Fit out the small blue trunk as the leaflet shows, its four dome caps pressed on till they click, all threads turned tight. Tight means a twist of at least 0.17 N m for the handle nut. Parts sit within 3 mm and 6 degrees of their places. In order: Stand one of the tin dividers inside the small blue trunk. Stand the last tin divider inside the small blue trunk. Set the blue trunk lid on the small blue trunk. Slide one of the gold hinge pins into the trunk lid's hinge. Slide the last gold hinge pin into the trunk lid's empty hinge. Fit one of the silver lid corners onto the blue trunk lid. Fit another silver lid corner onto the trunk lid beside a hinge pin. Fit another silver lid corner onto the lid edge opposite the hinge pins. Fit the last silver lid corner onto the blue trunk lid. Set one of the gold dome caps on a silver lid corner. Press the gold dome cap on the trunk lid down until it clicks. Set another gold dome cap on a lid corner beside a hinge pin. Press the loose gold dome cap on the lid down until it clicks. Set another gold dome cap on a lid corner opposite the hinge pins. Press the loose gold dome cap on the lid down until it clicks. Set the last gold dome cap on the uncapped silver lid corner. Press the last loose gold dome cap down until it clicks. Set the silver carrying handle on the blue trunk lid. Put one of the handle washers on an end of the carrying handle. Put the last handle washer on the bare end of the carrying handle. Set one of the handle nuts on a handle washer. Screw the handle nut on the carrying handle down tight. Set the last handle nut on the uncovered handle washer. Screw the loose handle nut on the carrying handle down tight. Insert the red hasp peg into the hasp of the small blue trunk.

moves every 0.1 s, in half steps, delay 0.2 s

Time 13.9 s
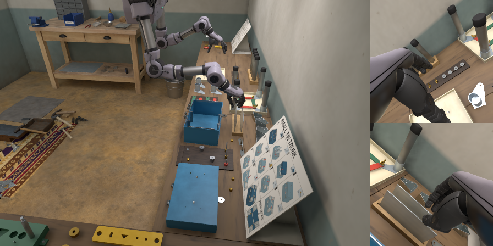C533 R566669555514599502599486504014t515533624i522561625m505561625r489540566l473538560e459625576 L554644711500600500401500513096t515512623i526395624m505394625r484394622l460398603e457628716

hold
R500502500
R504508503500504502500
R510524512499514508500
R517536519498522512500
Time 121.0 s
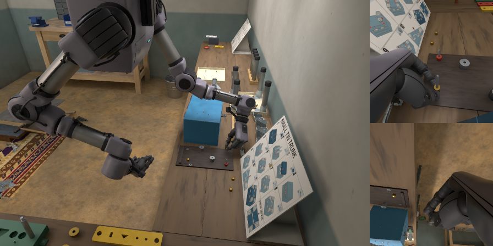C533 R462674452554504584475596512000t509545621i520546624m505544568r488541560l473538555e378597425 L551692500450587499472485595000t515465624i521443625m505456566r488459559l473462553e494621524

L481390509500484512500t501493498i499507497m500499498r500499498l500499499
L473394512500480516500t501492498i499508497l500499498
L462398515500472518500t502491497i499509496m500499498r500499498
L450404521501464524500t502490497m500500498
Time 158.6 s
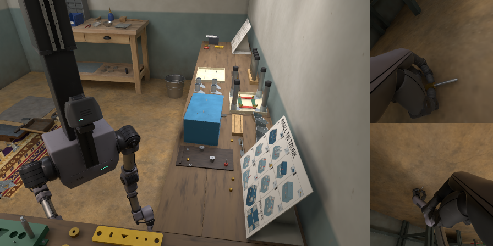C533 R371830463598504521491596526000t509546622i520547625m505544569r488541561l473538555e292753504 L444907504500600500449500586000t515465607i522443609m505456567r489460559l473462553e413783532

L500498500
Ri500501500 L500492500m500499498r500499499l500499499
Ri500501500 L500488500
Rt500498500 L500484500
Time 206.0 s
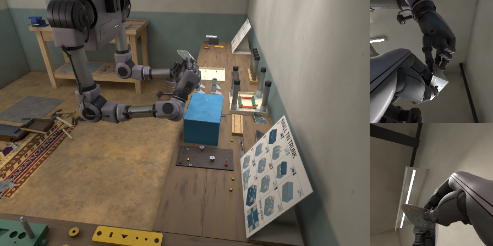C533 R500592511502460591559427466000t515540625i521553626m505554626r489540566l473538559e406628475 L502597528538409483546502589000t515458624i521447625m505448625r488457556l472460551e416628583

Rr500500497
Rt505529485i499485493m500486492r500500497l500500498 Lt503479491i499514493m500511494
Rl500500498 Lt501493497i500505498m500504498
Rr500500497l500500498 Lt500501500i500499500m500499500
hold
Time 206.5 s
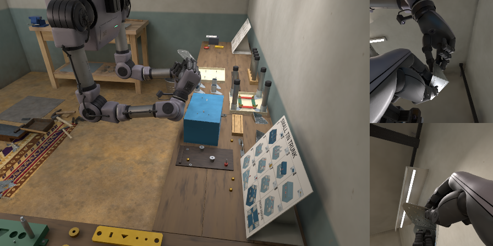C533 R500592511502460591559427466000t514543624i521553624m505553624r489540562l473538556e406628475 L502597528538409483546502589000t515458624i521447625m505448625r488457556l472460551e416628583

Rm500487493r500501497l500501498 Lt500501500
Lt500501500i500500499m500500499
Lt500503500i500498500m500498499
Rr500501498l500501498 Lt500507500i501493500m500493499r500501503l500501502
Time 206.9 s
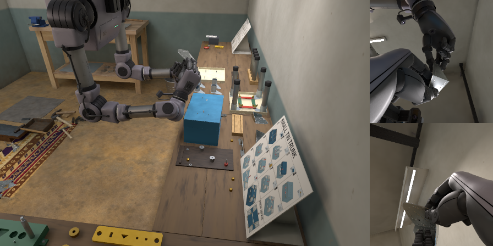C533 R500592511502460591559427466000t514543624i521554625m505553624r488541558l473538553e406628475 L502597528538409483546502589000t515460624i521444625m505445626r488457556l472460551e416628583

Lt500510500i501489500m500489500r500501505l501502505
Li501492500m500492500r500501505l501502506
Lt500505500i500497500r500501505
Lr500501505l500500503
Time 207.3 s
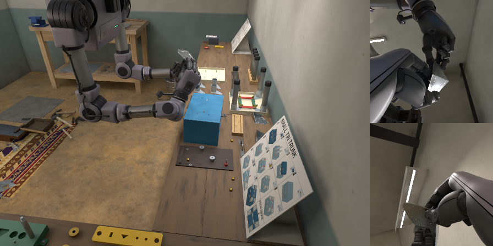C533 R500592511502460591559427466000t514543624i521554625m505553624r488542556l472539551e406628475 L502597528538409483546502589018t515469624i522435625m505436625r488458560l473462556e416628583

Lr500501504l500500502
hold
hold
R504494499 L489524506
R508490499 L477550509
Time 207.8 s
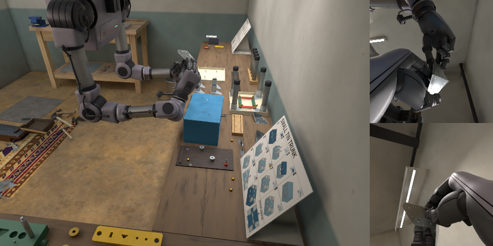C533 R500593511502460591559427466000t514543624i521554625m505553624r488542556l472539551e406628475 L502597528538409483546502589020t515471624i522435625m505435625r489460565l473462559e416628583

R515490504498504498500 L473556510501498496500
R526498511494508497500 L475546507504496487500
R536526513483518490500 L486530504510492470500
R538554513471530482500 L500512502516490457500
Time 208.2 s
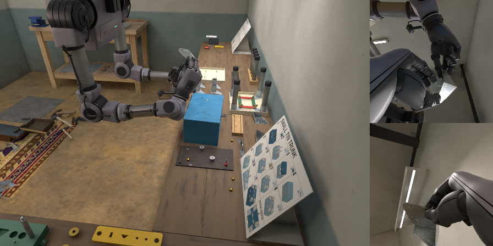C533 R502591512504461592558426466000t514543624i521554625m505553624r488542556l472539551e409628476 L497607530536408483545501589021t515471624i522435625m505435625r489460566l473462559e414628585

R540568511467536480500 L508502501518488451500
R538570511467538480500 L506500501517488449500
R534572510465538481500 L506502503515488449500
R534572510465536481500 L510504503514488452500
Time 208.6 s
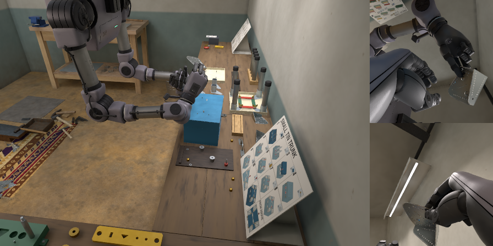C533 R511603515521479595541413471000t515543624i521554625m505553624r488542556l472539551e415627475 L496609530507404474534478591021t515471624i522435625m505435625r489460566l473462559e424628588

R533574508465536481500 L513504504513490450500
R533572508467536480500 L513504506513490448500
R531574508465538481500 L515504506511490448500
R530574510465536481500t506528485i499484493r500501500l500501499 L515506506511490450500
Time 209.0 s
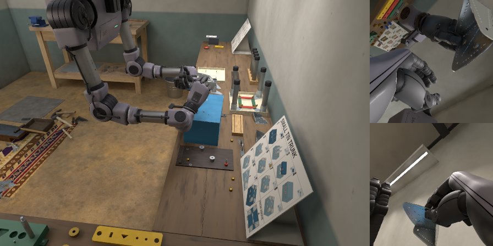C533 R519620516545497589521403487000t515543624i521554625m505553624r488542556l472539551e418627475 L496610530474411463514459590021t515471624i522435625m505435625r489460566l473462559e434626590

R529574508465536481500 L517508508509492448500
R529576508465536481500 L521508509509492446500
R527576508467536480500 L523508509507492449500
R525574507469534482500 L521508509507492449500
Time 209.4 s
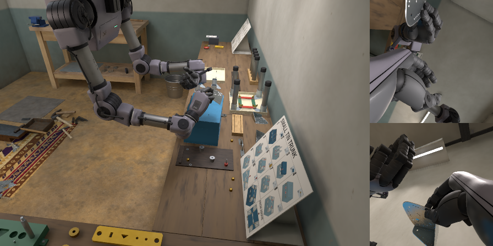C533 R527637518569510572505400508000t515543623i521554625m505553624r488543556l472540550e422626476 L499613532445430454489451587021t515471624i522435625m505435625r489460566l473462559e443624591

R517570504476526487500 L526510511507492447500
R505564503483516492500 L528510510505492447500
R494560501489508495500 L532512510503492447500
R488550500496504499500t505527486i499482492 L532514510503492447500
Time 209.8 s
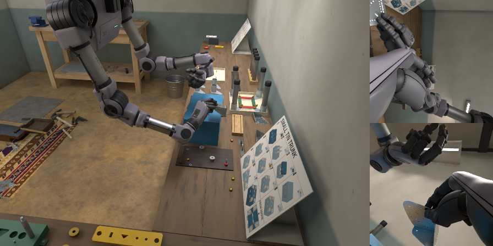C533 R532653518584513553497404527000t516544623i521554625m505553624r488543556l472540550e430623476 L504616534426459447465456583021t515471624i522435625m505435625r489460566l473462559e450621593

R490530497 L536514511503492445500
R494510497 L536516511503492447500
R495504497 L538518511503492447500
R494502497 L542520508501492447500
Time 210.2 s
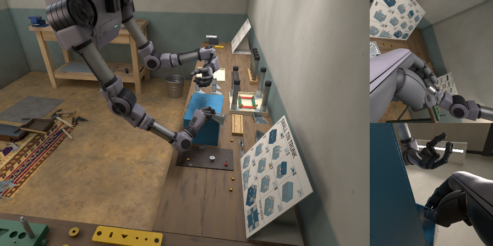C533 R530661518586513550497405530000t516543623i521554625m505553624r488543556l472540550e436621475 L511620536419492442446473580021t515471624i522435625m505435625r489460566l473462559e456618593

R494500499 L544522508501492447500
R494500499 L544524508501490447500
R494500501 L546528510503490447500
R494502501 L548528510503490447500
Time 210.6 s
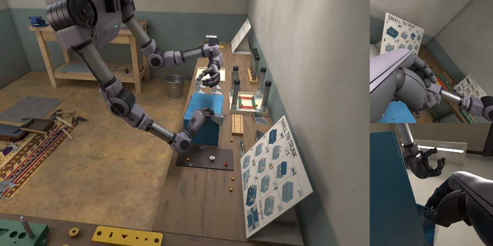C533 R529662517585514550497405531000t516543623i521554625m505553624r488543556l472540550e434622475 L520626538426525437435497576021t515471624i522435625m505435625r489460566l473462559e460616594

R492500503 L550530509505490445500
R494500503 L550532511505490447500
R492500503 L552536513505488449500
R494500503 L555538515507488449500
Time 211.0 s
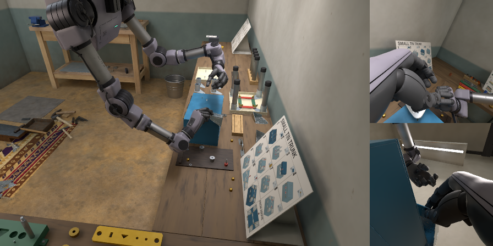C533 R527662518585514550497405530000t516543623i521554625m505553624r488543556l472540550e432623475 L532634540447553434433522571021t515471624i522435625m505435625r489460566l473462559e462615594

R494500503 L555540517509486448500
R494500503 L555540521511486448500
R496500503 L554542525513484450500
L552544527514484452500
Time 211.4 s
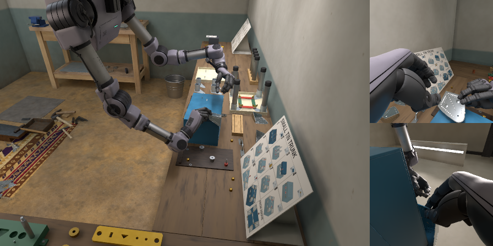C533 R526662518585514550497405530000t516543623i521554625m505553624r488543556l472540550e430623476 L545643543477571433440543567021t515471624i522435625m505435625r489460566l473462559e463614594

L543538522513486462500
L533526518510490472500
L517514510506494485500
hold
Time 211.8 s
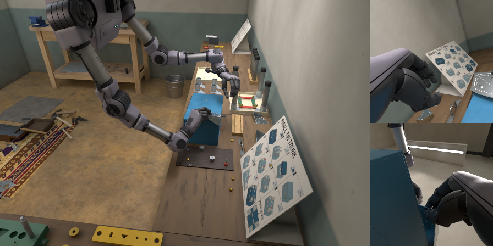C533 R526662519585514550497405530000t516543623i521554625m505553624r488543556l472540550e430623476 L557652549508580440449555566021t515471624i522435625m505435625r489460566l473462559e464613595

hold
Rt504527486i499482491m500488494 L500500498
hold
R500500502498498498500
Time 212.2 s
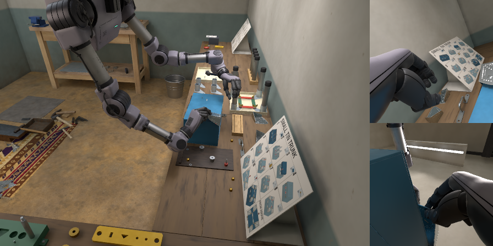C533 R526662519585514550497405530000t516543623i521554625m505553624r488543556l472540550e430623476 L558653550512580442450556566021t515471624i522435625m505435625r489460566l473462559e463614595

R498500502494498497500
R498500502492500497500 L500500500
R498502502494500497500
R499502504494498497500
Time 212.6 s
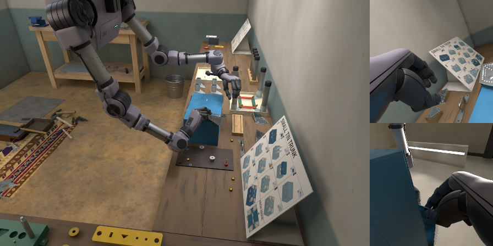C533 R526662519585514551495406533000t515543624i521554625m505553624r488543556l472540550e429624476 L558653549512580442450556566021t515471624i522435625m505435625r489460566l473462559e463614595

R501502504494498497500
R498504502
R500504500
R500506500
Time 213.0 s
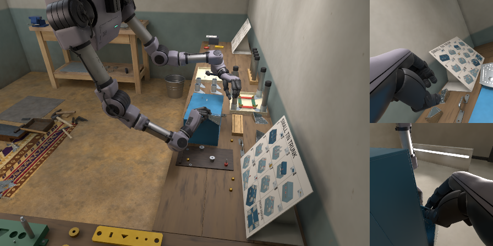C533 R525663520585514551493408538000t515543624i521554625m505553624r488543556l472540550e429624476 L558653549512580442450556566021t515471624i522435625m505435625r489460566l473462559e463614595

R500506500
R500506500
R500506500
hold
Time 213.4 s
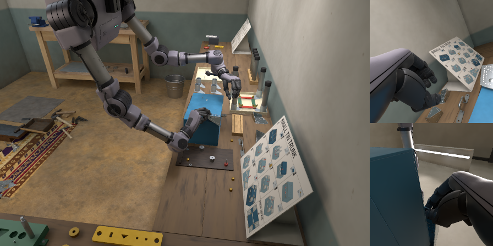C533 R525664520585514550493408538000t515543624i521554625m505553624r488543556l472540550e431623476 L558653550512580442450556566021t515471624i522435625m505435625r489460566l473462559e463614595

hold
hold
R502500500
hold
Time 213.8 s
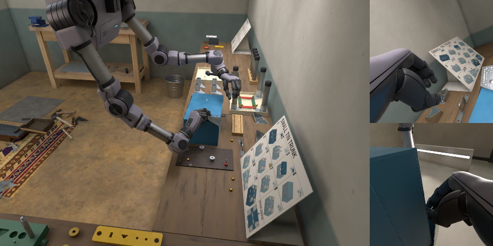C533 R525664520585514551493408538000t515543624i521554625m505553624r488543556l472540550e432623475 L558653550512580442450556566021t515471624i522435625m505435625r489460566l473462559e463614595

hold
hold
L482502486
L462504471
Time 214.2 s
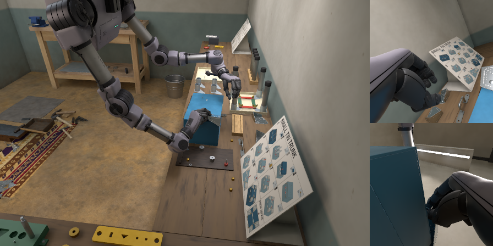C533 R526664520585514551493408538000t515543624i521554625m505553624r488543556l472540550e433622475 L558653550512580442450556566021t515471624i522435625m505435625r489460566l473462559e463614595

L439510454
L428510445
L425510442
L425510442
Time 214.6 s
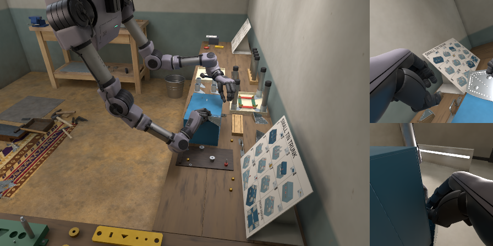C533 R525664520585514551493408538000t515543624i521554625m505552624r488543556l472540550e433622475 L547654541512580442450556566021t515471624i522435625m505435625r489460566l473462559e451621590

L437516452
L457522470
L480526485
L493528493
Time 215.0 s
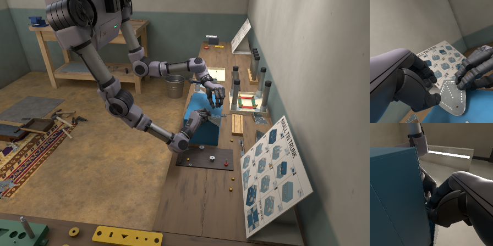C533 R525664520585514551493408538000t515543624i521554625m505552624r488543556l472540550e433622475 L533658531512580442450556566021t515471624i522435625m505435625r489460566l473462559e438625582

L500524500500500500500
L500516500
L500512500
L500510500
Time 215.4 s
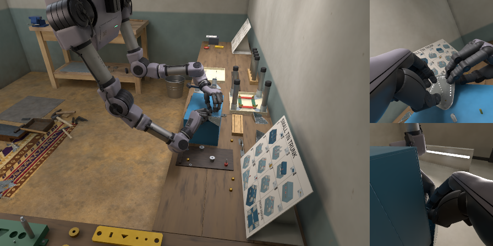C533 R526664520585514551493408538000t515543624i521554625m505552624r488543556l472540550e433622475 L532663530512580442450556566021t515471624i522435625m505435625r489460566l473462559e437626582

L500510500m500500501
Lt500503501
L500506498
Lt499505502
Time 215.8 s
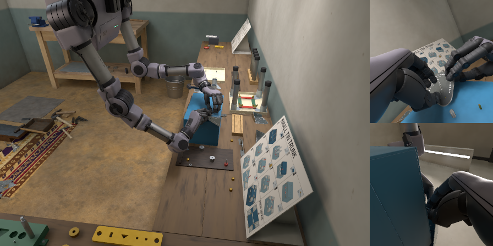C533 R526664520585514551493408538000t515543624i521554625m505552624r488543556l472540550e433622475 L533664530513580442450556566018t516468623i522435625m505435626r489460566l473462559e438625582

Rt502521491i499486494m500492496 Lt499506502
Rt501507497i500495498m500497498
Rt500499500i500501500m500501500 Lt498507502
Lt498507501
Ri500501500m500501500 Lt498508501
Rt500500499i500501500m500501500
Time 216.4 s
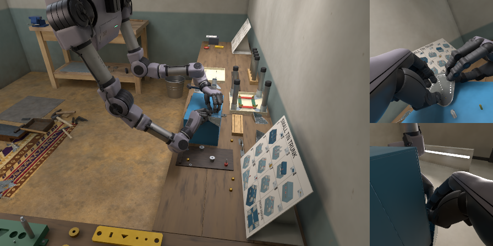C533 R525664520585514551493408538000t515540624i521555625m505554625r488543556l472540550e433622475 L533663530512580442450556566018t516468624i522435625m505435626r489460566l473462559e438625582

Rt500499500i500502500m500502500 Lt498509501
Rt500499500
Rt500499500i500501500 Lt497509502
R498500498i500499500 Lt497509502
R494500497i500499500
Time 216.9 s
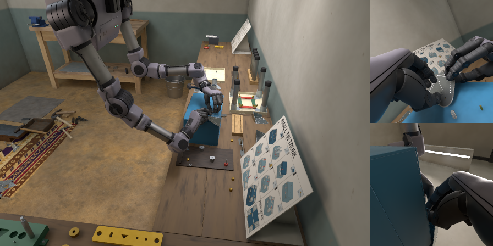C533 R526664520585514551493408538001t515540624i521557625m505555625r488543556l472540550e432622475 L533663530513580442450556566019t516469624i522435625m505435626r489460566l473462559e438625582

R491502495t500499500 Lt497510502
R489504495 L496510499t497510501
R489502495
R489502493t501499500 L496512501t497510501
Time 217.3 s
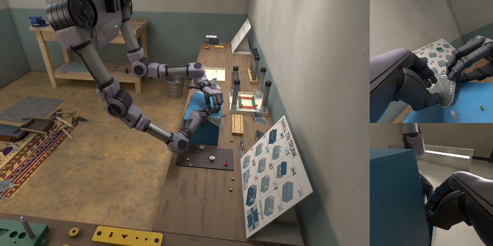C533 R524664519585514551493408538002t514539624i521556625m505556625r488543556l472540550e431623475 L533663530513580442450556566020t515470624i522435625m505435626r489460566l473462559e438625582

R489500493 L496512501
R489498495t501501499 L498512500
R487498494t501503499 Lt497511502
R485498492 L498506500
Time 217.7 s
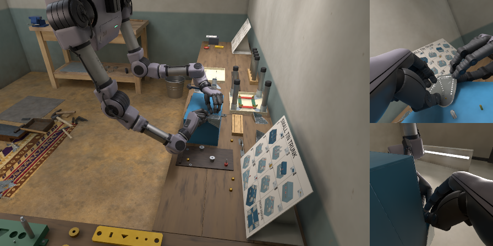C533 R522665518585515551493408538004t515537624i521556625m505556625r488543556l472540550e427624475 L533664530513580441450556566020t515470624i522435625m505435626r489460566l473462559e438625582

R482498488 L505484505
R478500489t499499500i500501500m500501500r500498504l500499504 L516464516t498510501
R487500494t499498501r500497506l500499505 L548460538t500503500
Rr500497507l500499505 L574470556t502494499
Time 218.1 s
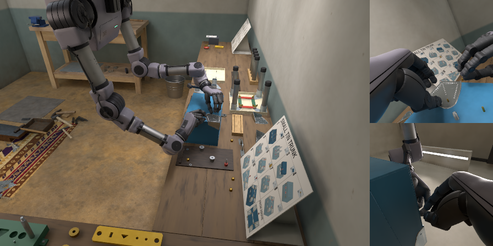C533 R518664515585515551493408538002t516539623i521556625m505556625r488542557l472540551e422626474 L534660531512580442449556566030t512480626i522435625m505435626r489460566l473462559e439625583

Rt500498501m500501501r500499506l500499504 L590476568t502491499
Ri500501500l500499504 L586478567
Rl500499503 L568482553
Rr500500501 L548488538
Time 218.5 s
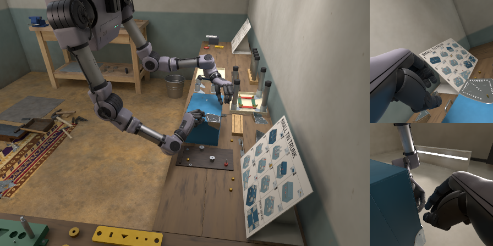C533 R518664515585514551493408538006t515537624i521557625m505557625r489540565l473538558e421626474 L552655545512580442450556566023t514473625i522435625m505435626r489460566l473462559e456618592

L525494519
hold
hold
hold
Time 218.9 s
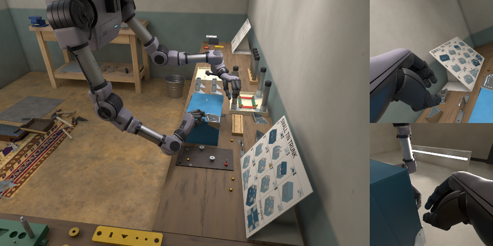C533 R518664515585514551493408538006t515536624i521558625m505557626r489540566l473538559e421626474 L558653550512580442450556566022t515472625i522435625m505435626r489460566l473462559e463614595

hold
hold
hold
R502500500
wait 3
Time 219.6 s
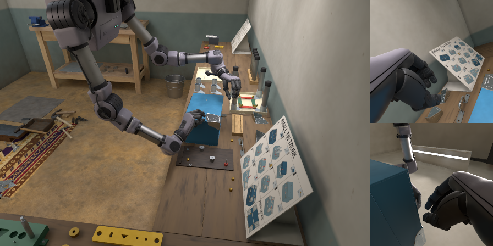C533 R518664515585514551493408538006t515536624i521558625m505557626r489540566l473538559e422626474 L558653550512580442449556566022t515472625i522435625m505435626r489460566l473462559e463614595

R485482492 L491494507500496502500t500498500m500502500
R473462478498502502500 L480488517503490504500t501498499i500499500
R466456456500508514500 L458500532509480507500t501493498i500502500m500504499
R471452433502518528500 L442512546511472509500t500499500i500500501m500501500
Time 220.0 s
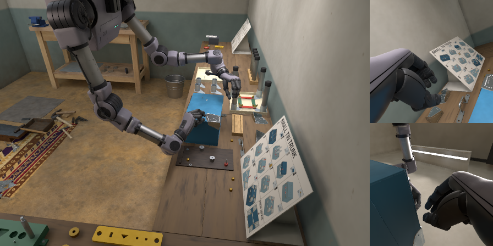C533 R517662514585515550493408538006t515536624i521558625m505557626r489540566l473538559e414627474 L557652551513581442448555565020t515471625i522435625m505436626r489460566l473462559e459616596

R477454420501524536500 L434518551512468511500t500501500i500499500
R482458416502528542500 L436516551514468510500t500497499i500501499m500502499
R489462417503528540500 L453510539511476507500t500501501i500502500m500499500
R490466425503526536500 L467508527506484503500t500501501m500499500
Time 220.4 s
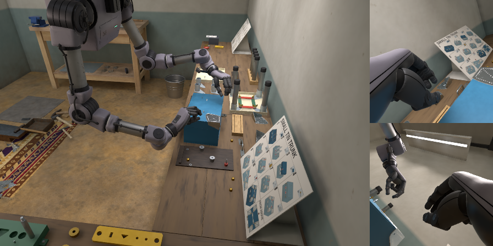C533 R511653499585534539519409537006t515536624i521558625m505557626r489540566l473538559e390627468 L545654561518586453431545557017t515469624i522435625m505438626r489460566l473462559e438624602

R495470432501526534500 L482506517505488503500
R495470432500526532500 L491504509
R495472432500524532500
R496470428501524534500
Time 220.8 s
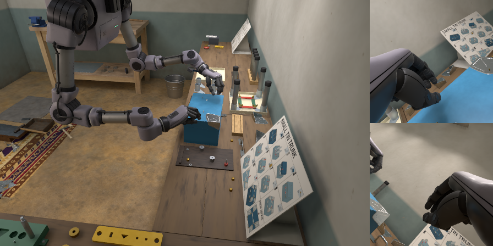C533 R509646482578557525549418530006t515536624i521558625m505557626r489540566l473538559e380625469 L538656567520589460423540550017t515469625i522437625m505437625r489460566l473462559e430625603

R496470426501526536500
R493470420499530540500
R494468412500532544500
R495464404501532548500
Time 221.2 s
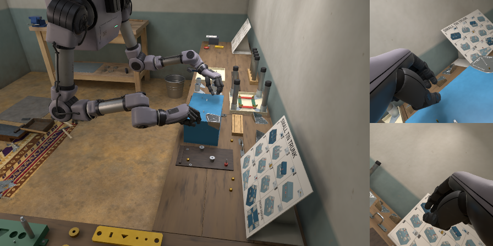C533 R507640466565575514573434519006t515536624i521558625m505557626r489540566l473538559e380625471 L538656567520589460423540550017t515469625i522437625m505437625r489460566l473462559e430625603

R494464400499532549500
R494464400499532549500
R495466402501532548500
R495468406500532546500
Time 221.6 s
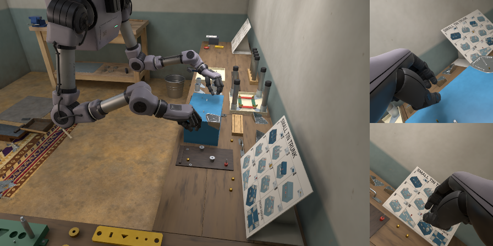C533 R504633446537593504593463500006t515536624i521558625m505557626r489540566l473538559e390624452 L538656567520589460423540550017t515469625i522437625m505437625r489460566l473462559e430625603

R496476424499524536500
R497482446498518527500
R498490472498510514500
hold
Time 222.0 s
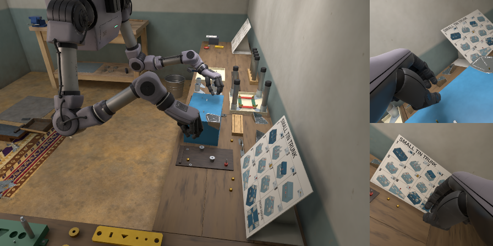C533 R502627428510600500598491481006t515536624i521558625m505557626r489540566l473538559e402618434 L539656567521589460423540550017t515469625i522437625m505437625r489460566l473462559e430625603

hold
R500502498
B502500500
B510498500
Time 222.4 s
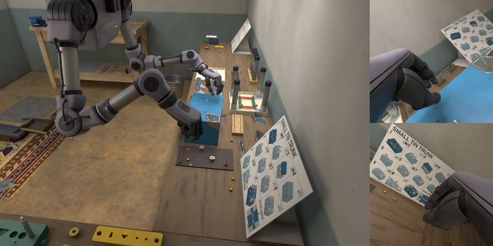C533 R502626426506600499597494478006t515536624i521558625m505557626r489540566l473538559e403618434 L538656567520589460423540550017t515469625i522437625m505437625r489460566l473462559e431625603

B523494500
B536491500
B547488500
B554486501
